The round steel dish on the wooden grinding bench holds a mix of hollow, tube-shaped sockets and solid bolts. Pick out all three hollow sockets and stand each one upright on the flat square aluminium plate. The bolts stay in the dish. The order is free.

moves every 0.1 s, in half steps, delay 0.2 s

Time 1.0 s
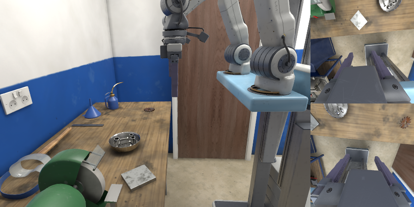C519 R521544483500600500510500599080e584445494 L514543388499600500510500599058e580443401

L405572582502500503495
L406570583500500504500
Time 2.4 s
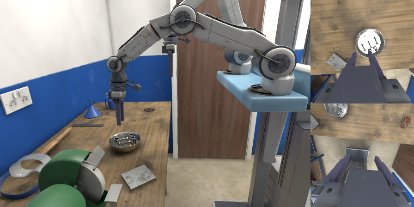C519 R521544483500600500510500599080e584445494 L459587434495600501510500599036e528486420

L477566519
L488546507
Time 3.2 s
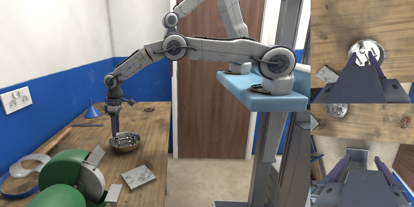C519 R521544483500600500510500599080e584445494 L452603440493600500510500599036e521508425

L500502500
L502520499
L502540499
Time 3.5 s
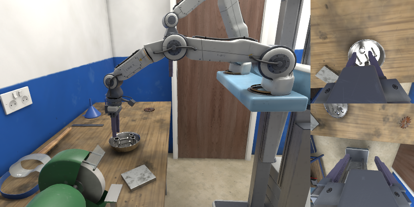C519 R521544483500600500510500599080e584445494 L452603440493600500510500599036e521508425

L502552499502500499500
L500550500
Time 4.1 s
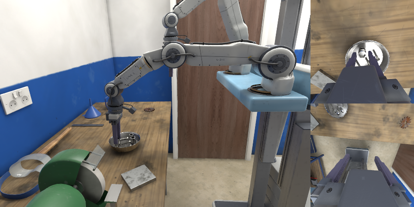C519 R521544483500600500510500599080e584445494 L453612440494600501510500599036e520515425

hold
hold
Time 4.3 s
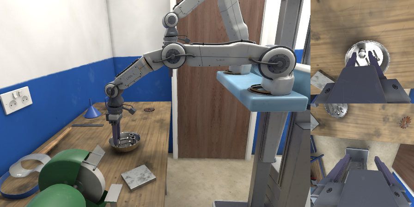C519 R521544483500600500510500599080e584445494 L452612440493600501510499599036e520515425

hold
hold
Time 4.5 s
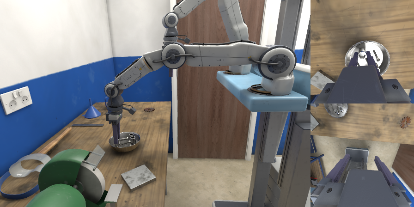C519 R521544483500600500510500599080e584445494 L452612440493600501510499599026e520515425

hold
L500474500
L502446499
L504412488501502502500
L512398471500506500500
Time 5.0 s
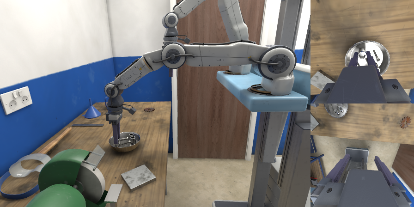C519 R521544483500600500510500599080e584445494 L453612440494600501510500599026e520515425

L524412440500508500500
L536440411500510500500
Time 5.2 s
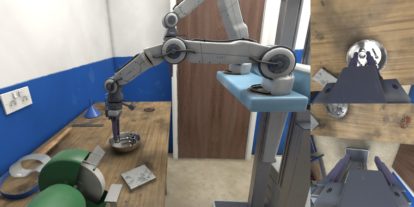C519 R521544483500600500510500599080e584445494 L453605440493600501511499599026e521509424

L544470387500510500500
L549488379500510500500
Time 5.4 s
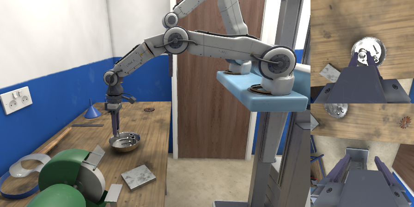C519 R521544483500600500510500599080e584445494 L454597436493600502513499599026e523500422

L550498376497510499500
L550504376497510499500
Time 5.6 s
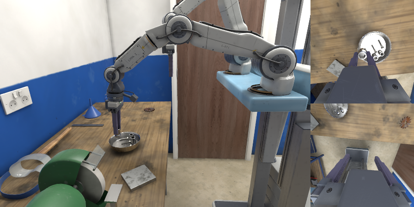C519 R521544483500600500510500599080e584445494 L458594427493600502516499599026e525492417

L548510375497510499500
L550518376500510500500
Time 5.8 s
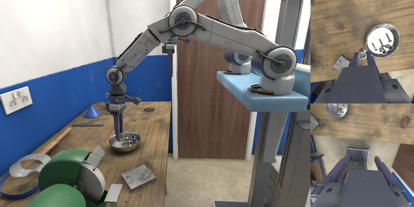C519 R521544483500600500510500599080e584445494 L462593417493600502518499598026e526487411

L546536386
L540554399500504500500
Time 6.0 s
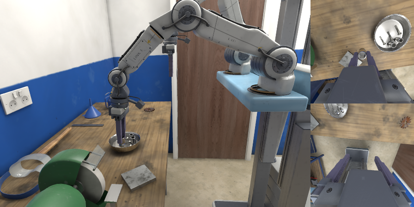C519 R521544483500600500510500599080e584445494 L466594407493600502521500598026e528484406

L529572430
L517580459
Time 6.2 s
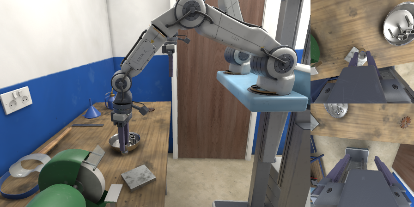C519 R521544483500600500510500599080e584445494 L470596397493600502524500597022e529483400

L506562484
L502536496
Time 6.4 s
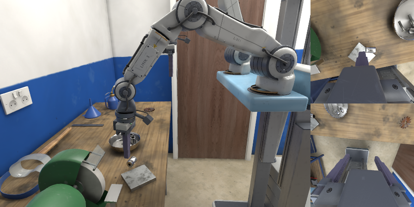C519 R521544483500600500510500599080e584445494 L473602389493600502525500597000e528485395

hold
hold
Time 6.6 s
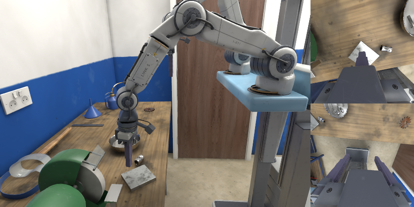C519 R521544483500600500510500599080e584445494 L474608388493600502525500597000e526489394

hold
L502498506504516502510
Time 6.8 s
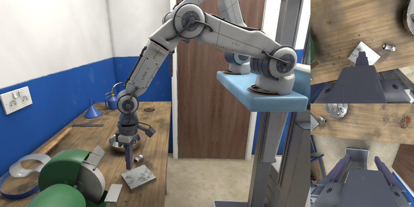C519 R521544483500600500510500599080e584445494 L474610387493600502525500597000e526490394

L500496512508530502508
L501496516512542504500
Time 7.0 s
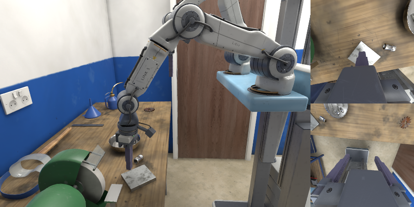C519 R521544483500600500510500599080e584445494 L474610387493600502525500597000e526490394

L502496518512546504503
L502496518512546504500
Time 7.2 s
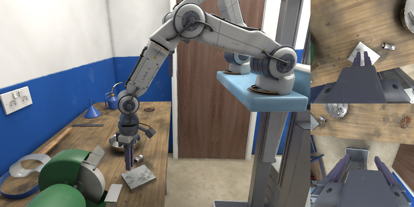C519 R521544483500600500510500599080e584445494 L474610388492600504531498595006e526490393

L503496519512546504503
L503496519512546504500
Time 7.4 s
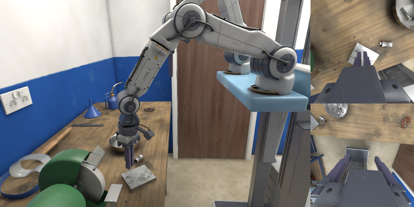C519 R521544483500600500510500599080e584445494 L474609390492599509544496590009e526490393

L505496518513548506503
L505496518513548506500
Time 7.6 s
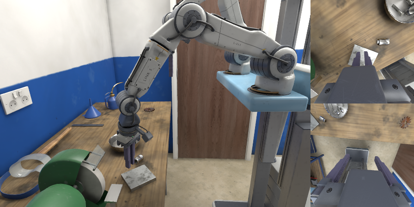C519 R521544483500600500510500599080e584445494 L474609391492599513555493583012e526490392

L503496517513548506503
L505496518512546504500
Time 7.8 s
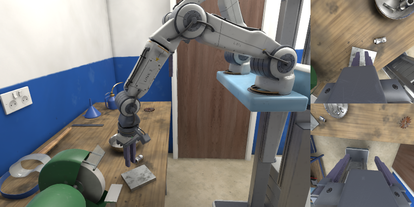C519 R521544483500600500510500599080e584445494 L475609393493598518566491575015e526490391

L505496518512546504503
L505494518512546504500
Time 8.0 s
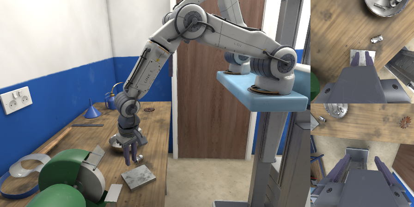C519 R521544483500600500510500599080e584445494 L475608394494597522576490565018e526491390

L505496518512548504503
L505496518512548504500
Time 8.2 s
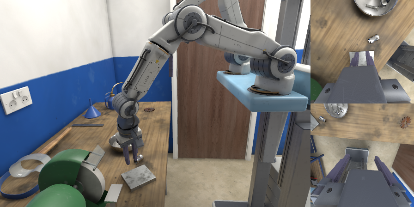C519 R521544483500600500510500599080e584445494 L475608396496596526584489554021e526492390

L506496517512548504503
L505496516513546506500
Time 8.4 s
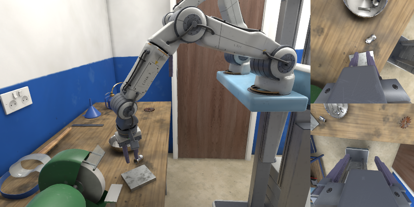C519 R521544483500600500510500599080e584445494 L476608397499595530590488541024e525493389

L505496516513546506503
L505496516512546504500
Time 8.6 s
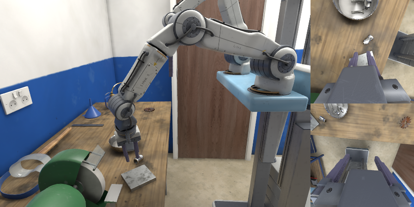C519 R521544483500600500510500599080e584445494 L476607399502594533595488528027e525495389

L506496517512546504503
L506496517512546504500
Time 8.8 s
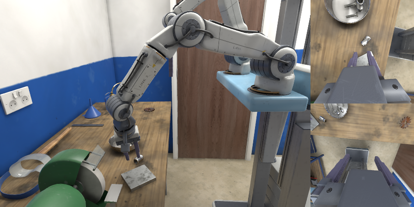C519 R521544483500600500510500599080e584445494 L477607400505593536598489514030e524496389

L508496516512546504500
L505496516512546504500
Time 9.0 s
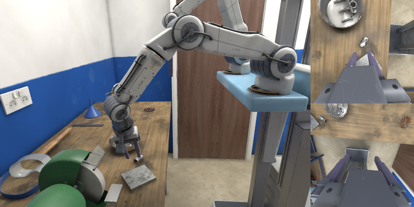C519 R521544483500600500510500599080e584445494 L477607402509592538600490501033e524498389

L507496515512548504504
L507496515512548504500
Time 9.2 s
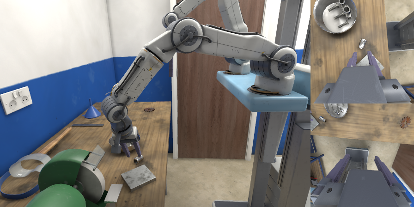C519 R521544483500600500510500599080e584445494 L477606403513591540599492487033e523500389

L507496515512546504500
L507496519512544504500
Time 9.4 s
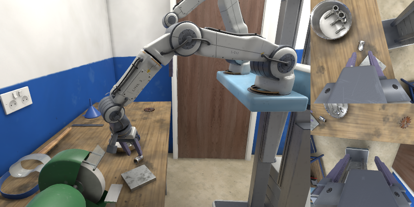C519 R521544483500600500510500599080e584445494 L478606404517590541596494473037e522502390

L507498522512538504500
L508500531508526502500
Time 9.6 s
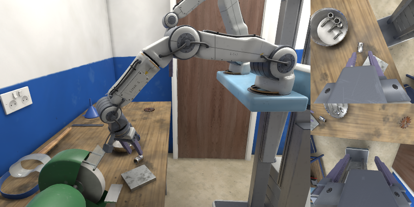C519 R521544483500600500510500599080e584445494 L479606406522588541592496460037e521504390

L507504533
L504506526
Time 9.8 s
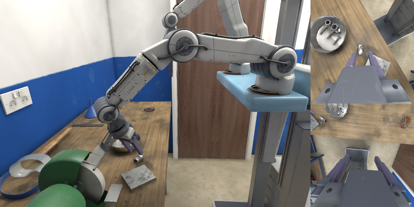C519 R521544483500600500510500599080e584445494 L479606407526587542586499449037e521507391

L502508515500502500500
hold
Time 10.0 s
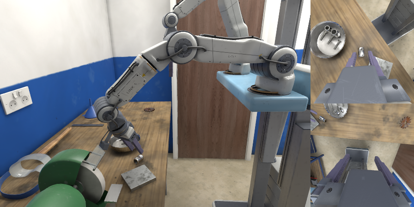C519 R521544483500600500510500599080e584445494 L480606410528587542583500445037e520507393

hold
hold
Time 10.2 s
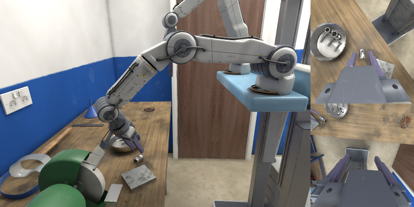C519 R521544483500600500510500599080e584445494 L480606412528587542583500444037e520507394

hold
L500518500500498500500
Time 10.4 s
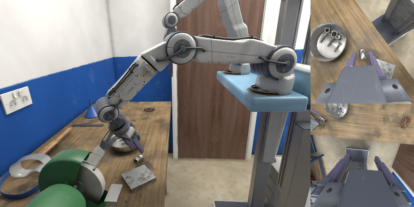C519 R521544483500600500510500599080e584445494 L480607412528587541583500444037e520508394

L498536501500496500500
L498552501
L498556501
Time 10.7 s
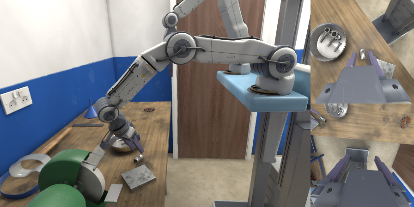C519 R521544483500600500510500599080e584445494 L480607412528587541583500444037e520508394

L500552500
L500542500
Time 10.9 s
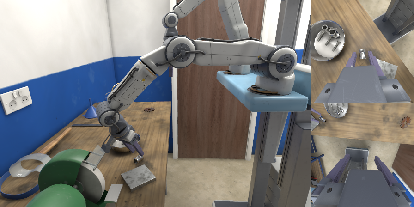C519 R521544483500600500510500599080e584445494 L480611412528587542584500445037e520511394

L500526500
hold
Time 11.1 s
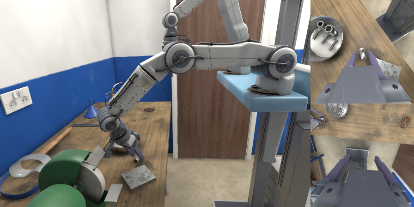C519 R521544483500600500510500599080e584445494 L480616412528587542584500445037e519516394

hold
L500502500500500500463
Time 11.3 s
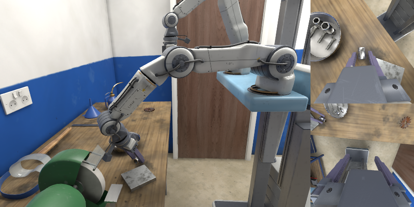C519 R521544483500600500510500599080e584445494 L480619412528587542584500445037e519518394

hold
hold
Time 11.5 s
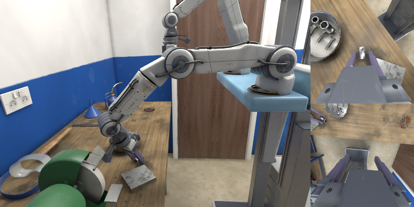C519 R521544483500600500510500599080e584445494 L480619412527587542584500445037e519518394

hold
hold
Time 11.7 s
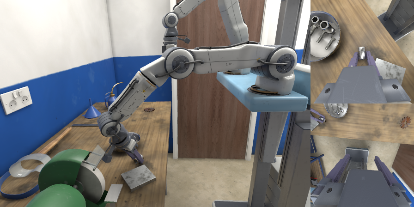C519 R521544483500600500510500599080e584445494 L480619412528587542584500445026e519519394

hold
L500476500498500501500
L499454498495498503500
L496446498485498510500
